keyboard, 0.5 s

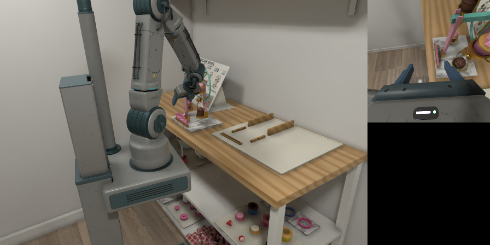R -29 425 1262, -31 75 59, 88 -1 47, 80. Base. Camera 1464, -2 39 92, 100 5 0

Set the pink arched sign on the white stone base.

esc
